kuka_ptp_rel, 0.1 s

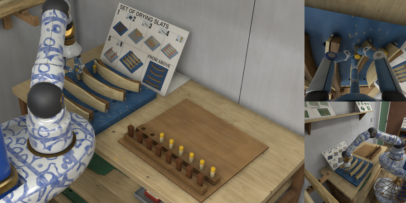R joints -43 58 6 72 -15 49 77, 483 408 82, 11 -5 -99, 93 -35 12, 11, tips 0 -11 144, 14 5 145, -14 6 145. Torso joints 559. Base. Camera -571 -1032 1240, 59 54 -60, 69 -73 2

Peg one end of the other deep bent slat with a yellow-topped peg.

PTP_REL {A1 -0.06, A2 0.26, A3 -0.06, A4 -0.08, A5 -0.01, A6 -0.18, A7 0.05}
GRIP(0.0)
